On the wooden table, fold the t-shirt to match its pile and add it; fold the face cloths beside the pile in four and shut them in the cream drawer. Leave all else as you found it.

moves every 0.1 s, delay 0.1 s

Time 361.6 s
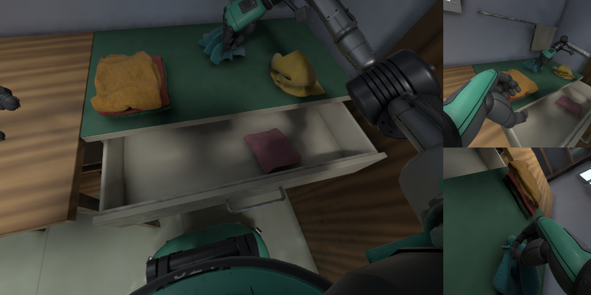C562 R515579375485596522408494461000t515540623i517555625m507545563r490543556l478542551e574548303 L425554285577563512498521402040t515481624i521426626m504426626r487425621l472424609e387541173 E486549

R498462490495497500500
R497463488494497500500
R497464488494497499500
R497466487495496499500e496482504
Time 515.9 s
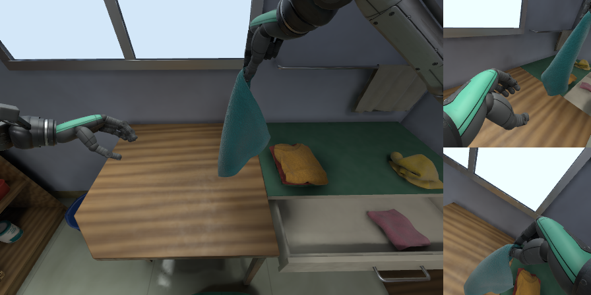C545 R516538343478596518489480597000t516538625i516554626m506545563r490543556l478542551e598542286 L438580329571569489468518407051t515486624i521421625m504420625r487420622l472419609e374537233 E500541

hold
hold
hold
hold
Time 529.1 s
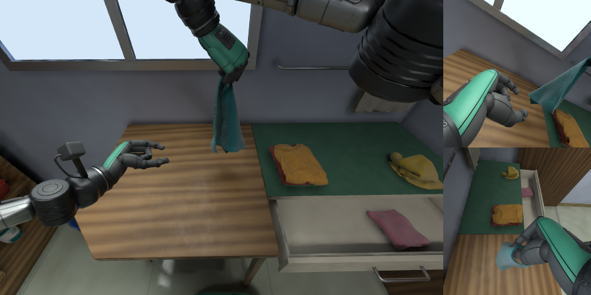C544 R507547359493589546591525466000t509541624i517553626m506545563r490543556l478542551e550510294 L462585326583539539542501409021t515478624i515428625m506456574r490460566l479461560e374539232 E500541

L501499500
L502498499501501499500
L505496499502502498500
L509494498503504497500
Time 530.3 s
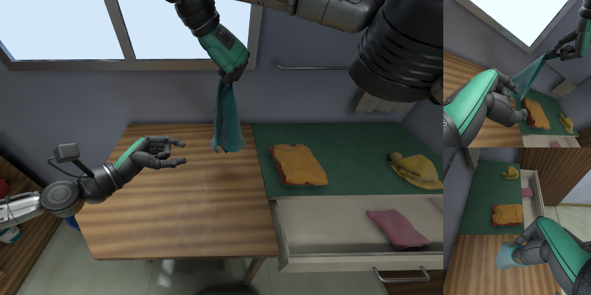C544 R507547359493589546591525466000t509541624i517553626m506545563r490543556l478542551e550510294 L477576319596523519518504402021t515478624i515428625m506456574r490460566l479461560e374543234 E500541

L519501483498513500500e502512501
L516505484497512502500
L513509487497510504500
L509512491496507506500e503511502
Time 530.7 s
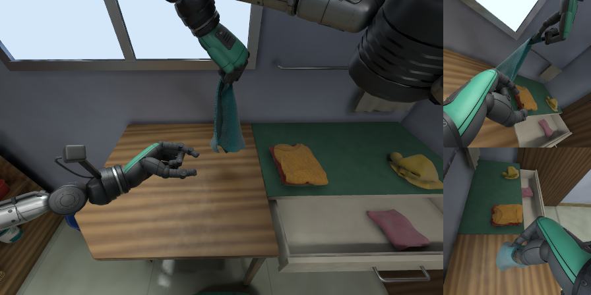C544 R507547359493589546591525466000t509541624i517553626m506545563r490543556l478542551e550510294 L486577310597524498497501400021t515478624i515428625m506456574r490460566l479461560e375547235 E500541

L506515495495504507500
L501518500495501509500
L497517505496497510500
L493516511497494510500e503511500
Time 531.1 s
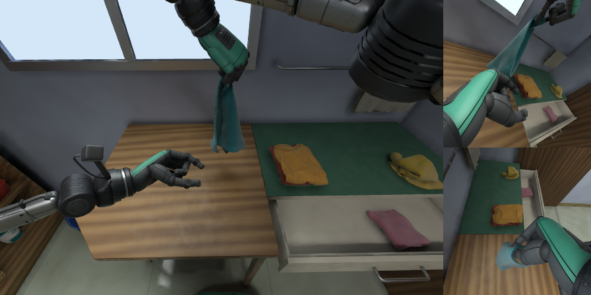C544 R506547359493589546591525466000t509541624i517553626m506545563r490543556l478542551e550510294 L487584309594534491493494400021t515478624i515428625m506456574r490460566l479461560e376553235 E500541

L489514515498491509500e503508501
L486511518499488508500e502507499
L484508520500486507500e503509498
L483504522501485505500e503510498
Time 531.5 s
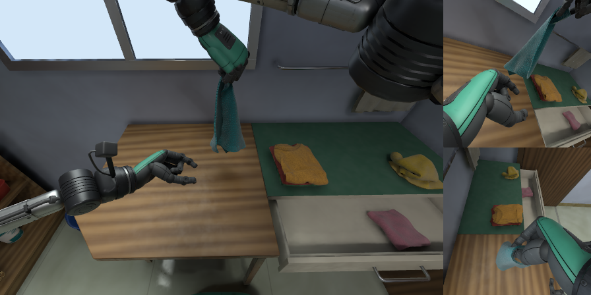C545 R507547359493589546591525466000t509541624i517553626m506545563r490543556l478542551e550510294 L483589315590544501506491401021t515478624i515428625m506456574r490460566l479461560e377556235 E500541

L483502521502485503500e503509498
L483499520503486502500e503508498
L484496518504487501500e503508498
L485495515504488501500e502507498
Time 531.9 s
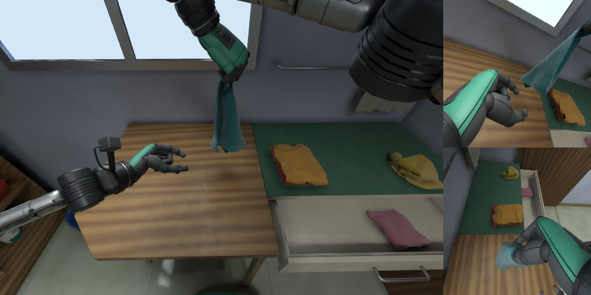C544 R506547359493589546591525466000t509541624i517553626m506545563r490543556l478542551e550510294 L474590326584549523530495405021t515478624i515428625m506456574r490460566l479461560e379560234 E500541

L487495512503490500500e502506498
L490495509503492499500e502504498
L493497506502494500500
L496498504501497500500
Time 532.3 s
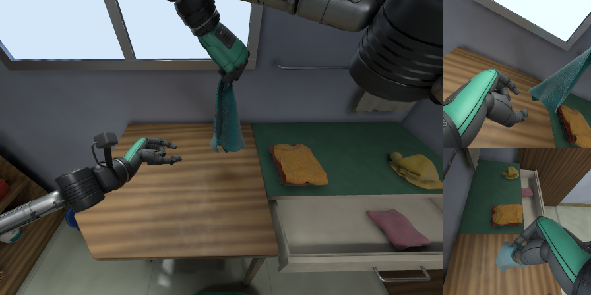C545 R507547359493589546591525466000t509541624i517553626m506545563r490543556l478542551e550510294 L469588331580547536541499409021t515478624i515428625m506456574r490460566l479461560e379562233 E500541

hold
hold
hold
L506501498500497501500
L513502497500494501500t500501500i500499500
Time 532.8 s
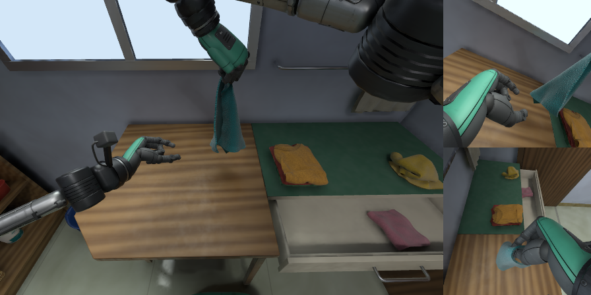C545 R506547359493589546591525466000t509541624i517553626m506545563r490543556l478542551e550510294 L468588332579547539544500410021t515478624i515428625m506456574r490460566l479461560e379562233 E500541

L518502496500491501500
L521503496499489502500i500499500
L523503496499488502500t500501500e531540511
L524503497499488502500t500502500i500499500
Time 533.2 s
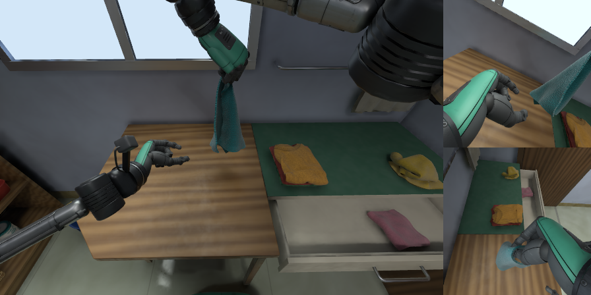C544 R507547359493589546591525466000t509541624i517553626m506545563r490543556l478542551e550510294 L475589331573549548555500416023t515479624i515427625m506456574r490460566l479461560e387576235 E500541

L524503498499489502500
L524502499499489501500t500501500
L526502499499490501500
L527502499499490501500
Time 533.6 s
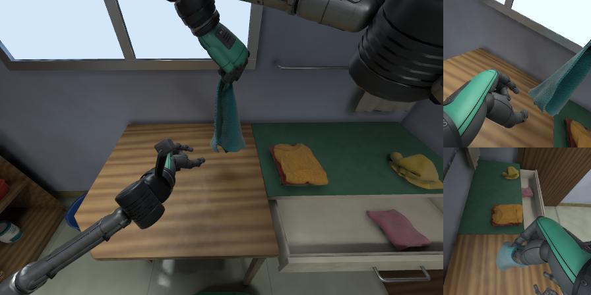C545 R507547359493589546591525466000t509541624i517553626m506545563r490543556l478542551e550510294 L485591331563551559568500427025t515481624i515426625m506456574r490460566l479461560e403591240 E500541

L526502499498491502500e541517515
L524502500498492502500e536512514
L517502502499493501500e527508510
L509502505500495500500
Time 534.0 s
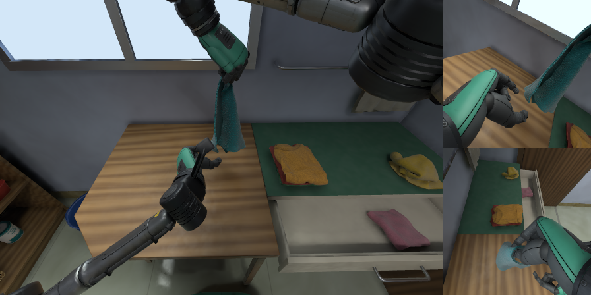C544 R506547359493589546591525466000t509541624i517553626m506545563r490543556l478542551e550510294 L495592331553554565577501437025t515481624i515426625m506456574r490460566l479461560e421600245 E500541

L504502513500498500500
L502502520
L501502520
L500501517
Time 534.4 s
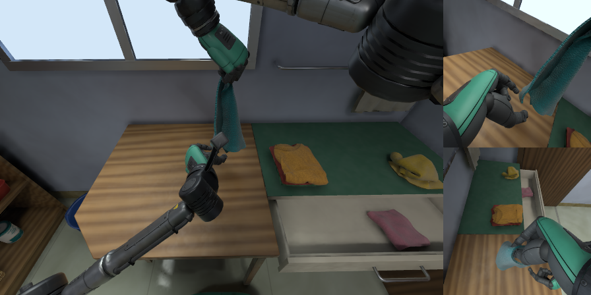C544 R506547359493589546591525466000t509541624i517553626m506545563r490543556l478542551e550510294 L498593335550554568580501440025t515481624i515426625m506456574r490460566l479461560e427601249 E500541

L500501509
hold
R500499499
hold
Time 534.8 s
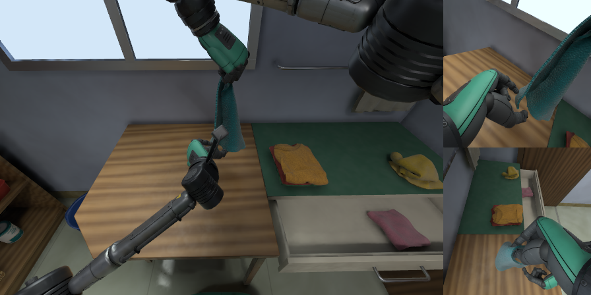C545 R506547359493589546591525466000t509541624i517553626m506545563r490543556l478542551e550510294 L498593341550554567580500440025t515481624i515426625m506456574r490460566l479461560e428600251 E500541

hold
hold
hold
hold
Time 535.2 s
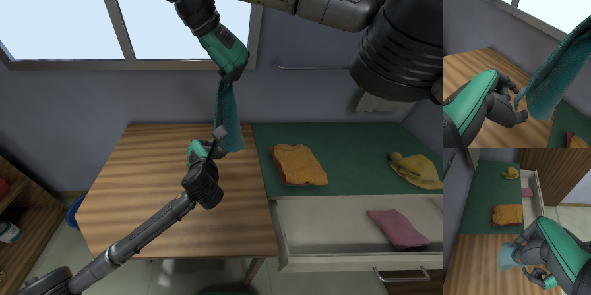C545 R507547359493589546591525466000t509541624i517553626m506545563r490543556l478542551e550510294 L498593341550554567580501440025t515481624i515426625m506456574r490460566l479461560e428600251 E500541

hold
hold
hold
hold
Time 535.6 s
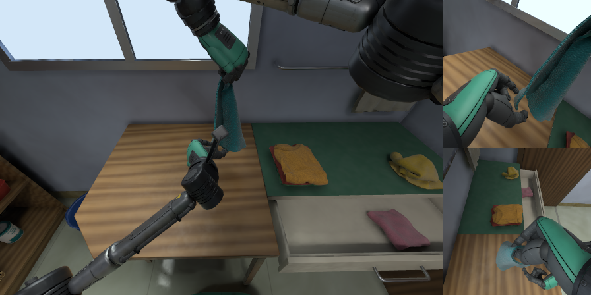C545 R507547359493589546591525466000t509541624i517553626m506545563r490543556l478542551e550510294 L498593341550554567580501440025t515481624i515426625m506456574r490460566l479461560e428600251 E500541

hold
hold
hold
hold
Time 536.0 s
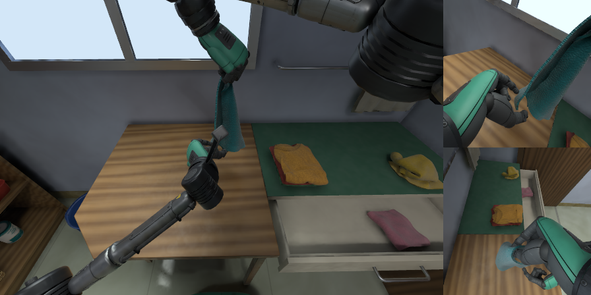C545 R507547359493589546591525466000t509541624i517553626m506545563r490543556l478542551e550510294 L498593341550554567580501440025t515481624i515426625m506456574r490460566l479461560e428600251 E500541

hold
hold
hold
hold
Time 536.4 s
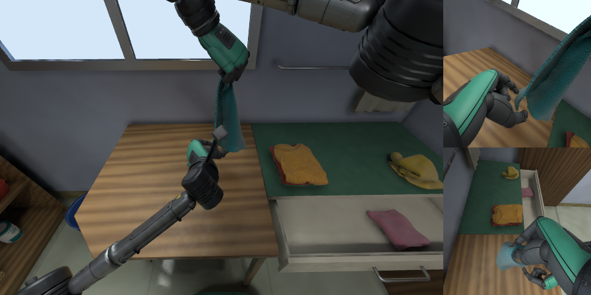C545 R507547359493589546591525466000t509541624i517553626m506545563r490543556l478542551e550510294 L498593341550554567580501440025t515481624i515426625m506456574r490460566l479461560e428600251 E500541

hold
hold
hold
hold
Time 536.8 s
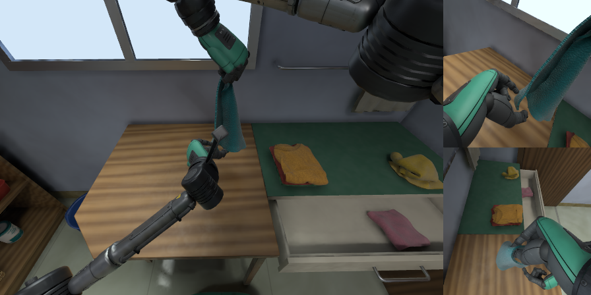C545 R507547359493589546591525466000t509541624i517553626m506545563r490543556l478542551e550510294 L498593341550554567580501440025t515481624i515426625m506456574r490460566l479461560e428600251 E500541

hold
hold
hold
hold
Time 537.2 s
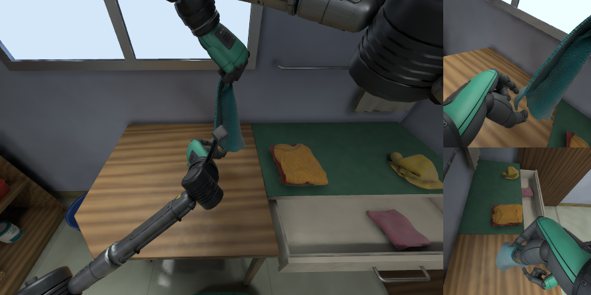C545 R507547359493589546591525466000t509541624i517553626m506545563r490543556l478542551e550510294 L498593341550554567580501440025t515481624i515426625m506456574r490460566l479461560e428600251 E500541

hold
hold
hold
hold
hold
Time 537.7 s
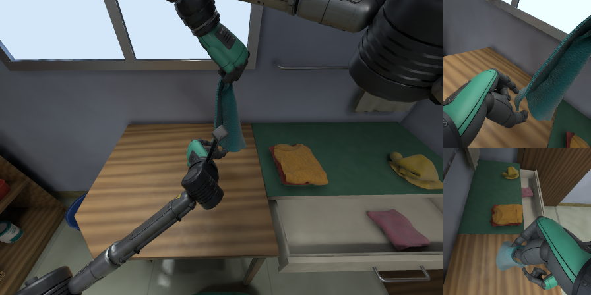C545 R507547359493589546591525466000t509541624i517553626m506545563r490543556l478542551e550510294 L498593341550554567580501440025t515481624i515426625m506456574r490460566l479461560e428600251 E500541

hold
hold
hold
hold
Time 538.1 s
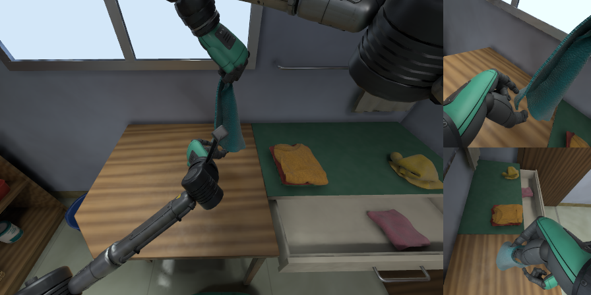C545 R507547359493589546591525466000t509541624i517553626m506545563r490543556l478542551e550510294 L498593341550554567580501440025t515481624i515426625m506456574r490460566l479461560e428600251 E500541

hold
Lt500497500i500502500
Lt500494500i500508500
Li500509500
Lt500495500i500505500
Lt500496500i500504500
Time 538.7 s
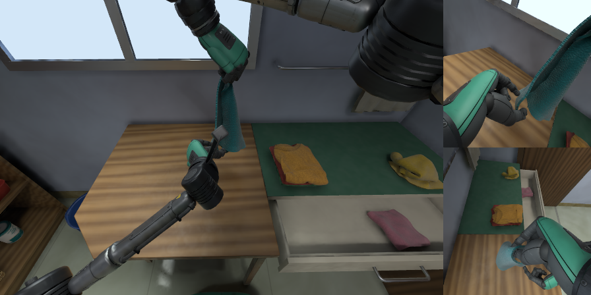C545 R507547359493589546591525466000t509541624i517553626m506545563r490543556l478542551e550510294 L498593341550554567580501440016t515475624i515433625m506456574r490460566l479461560e428600251 E500541

Lt500496500
Lt501488497i502513497m500500499r500500499l500500499
Lt502476492i504525491m500500497r500500497l501500497
Lt503469487i505530486
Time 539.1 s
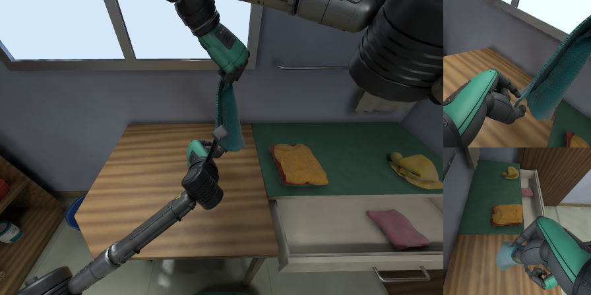C545 R507547359493589546591525466000t509541624i517553626m506545563r490543556l478542551e550510294 L498593341550554567580501440003t516467623i516442624m506456574r490460566l478461559e428600251 E500541

Lt503475488i504524487m500500497r500500497
Lt503475488i504524487m500500497r500500497l501500498
Lt503475488m500500497l501500498
Lt503474487i504525486m500500497r500500497l500500498
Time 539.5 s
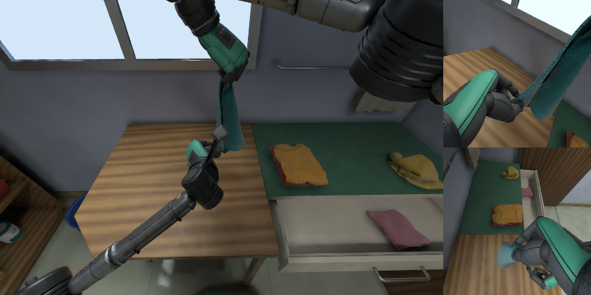C545 R507547359493589546591525466000t509541624i517553626m506545563r490543556l478542551e550510294 L498593341550554567580501440000t516461622i518447623m506456570r490460562l479461556e428600251 E500541

Lt504473487i505526486m500500497r500500497l500500498
Li505527485m500500497l500500498
Lt504472487m500500497r500499497l500499498
Lt504471486i506528484m500500497l500499498
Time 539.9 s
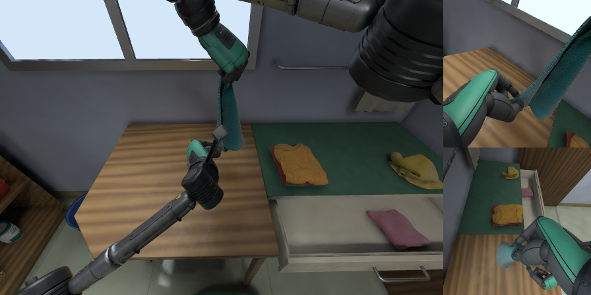C545 R507547359493589546591525466000t509541624i517553626m506545563r490543556l478542551e550510294 L498593341550554567580501440000t515461622i517448623m506456566r490460559l479461553e428600251 E500541

hold
Lt504471485m500499498r499499499l500499499
Lt504470485i506529483
Lr499499499l500499499
Lr500498499
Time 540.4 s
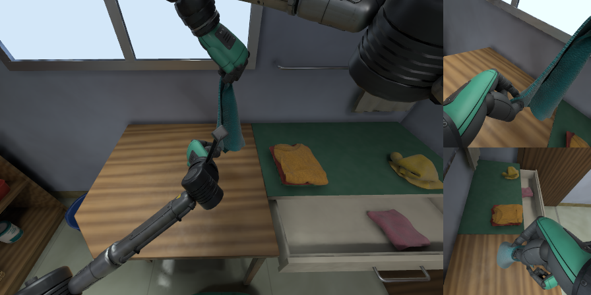C545 R507547359493589546591525466000t509541624i517553626m506545563r490543556l478542551e550510294 L498593341550554567580501440000t515461622i517448624m506455563r490459557l478459551e428600251 E500541

hold
hold
R501500498500496499500 L497499499499501501500
R503501497500492498500e511492498 L493498498499503503500
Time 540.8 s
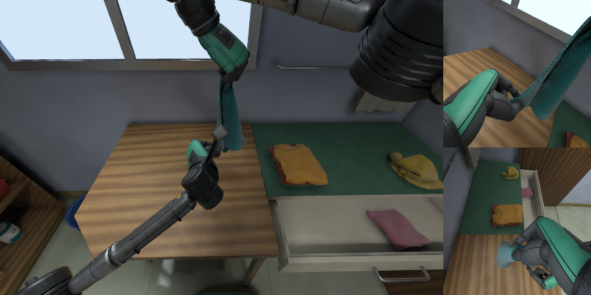C545 R507547359493589546591525466000t509541624i517553626m506545563r490543556l478542551e550510294 L498593341550555567580501440000t515461623i517448624m506455563r490457556l478458551e428600251 E500541

R505501495500489497500 L490497497499505505500
R505502493500487496500e516486495 L489496496499506506500
R506503493501486496500e519484493 L488497496498506506500
R506502493501486496500e519488494 L488496496498506505500
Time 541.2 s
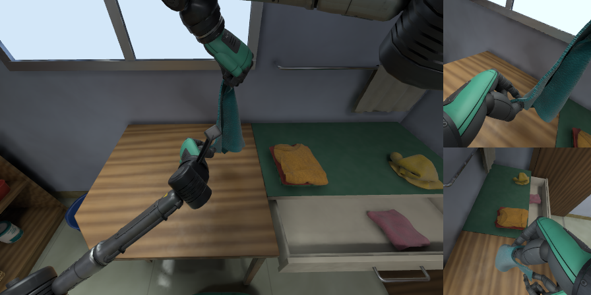C545 R508548357490589545597520483000t509541624i517553626m506545563r490543556l478542551e556506293 L494592339551559563575505434000t515461623i517448624m506455563r490457556l478458551e422598250 E500541

R506502493500486496500e518493496 L489495496499506505500t504469484
R505503494500486496500 L489496496499506506500
R505503494500486496500 L489495497498506506500e481489502
R505504493500485496500 L489495497498507506500
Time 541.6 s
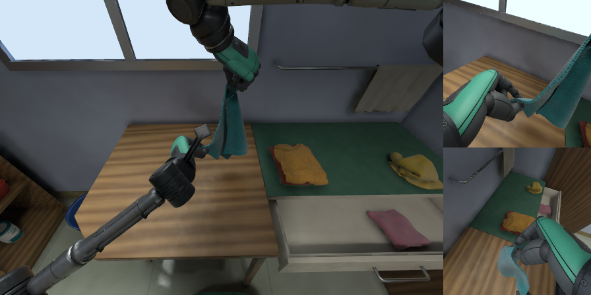C544 R510549354486589543599514504000t509541624i517553626m506545563r490543556l478542551e564503291 L489591337551565557568510428000t515461623i517448624m506455563r490457556l478458551e415595250 E500541

R505504493500485496500 L489495497499507506500
R504504493501486496500 L489495496499506506500
R504504493501486496500 L489494497498506506500
R504504493501486497500 L490494497498506506500
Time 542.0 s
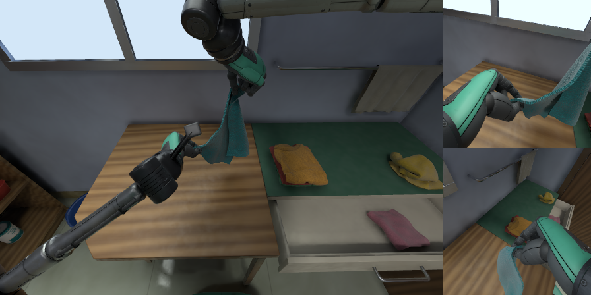C544 R512552351482590541596508526000t510541624i517553626m506545563r490543556l478542551e571502290 L484589336550571550560514421000t515461623i517448624m506455563r490457556l478458551e407591250 E500541

R505504493500486497500 L490494497498506506500
R505505493500486496500e516497493 L490494497499506506500
R504505493501486496500e515497493 L490494497499506506500
R503505492501485496500e517505496 L490494497498506505500
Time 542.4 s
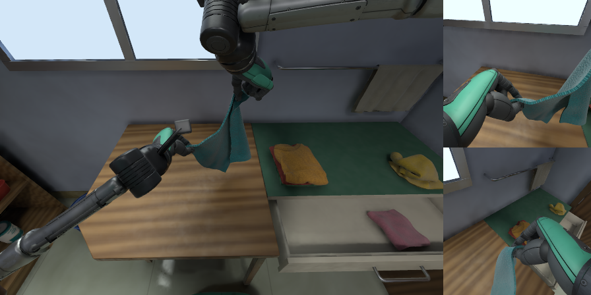C545 R514554348479590537589502546000t510541624i517552626m506545563r490543556l478542551e578501287 L479587334547576544551517416000t515461623i517448624m506455563r490457556l478458551e401586250 E500541

R503505492501485496500i508463478 L490493497498506505500
R504506493500486496500 L490493497498507506500
R503505493500486496500 L491493498499507506500i506530483
R503505492501486496500 L491493498499506506500
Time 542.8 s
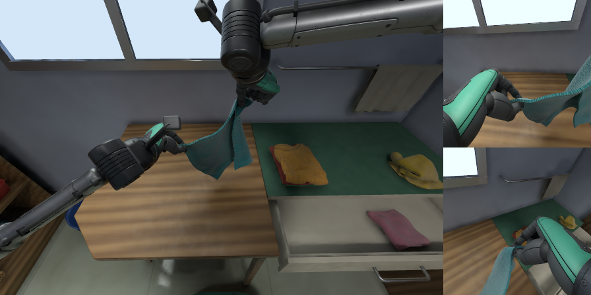C545 R515556345477591533577496564000t510541624i517552626m506545563r490543556l478542551e586503285 L475584333544581538541519411000t515461623i517448624m506455563r490457556l478458551e395580250 E500541

R503506492501485496500 L491493498498506506500
R503507492501485497500 L491493497498506506500t504468484i506530482
R502507493501486497500 L491492497499506506500
R502507493500486496500 L492492498499506506500
